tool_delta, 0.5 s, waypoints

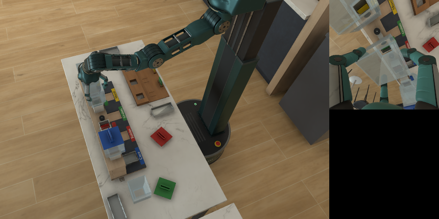R -273 1049 794, 0 100 0, 80 0 -60, 92, tips 0 -57 153, 44 25 152, -48 28 152. Base. Camera 1347, 5 83 55, 100 -6 0

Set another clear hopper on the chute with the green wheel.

R501502502500500500485t500517499i481489497m521488497 B500500500
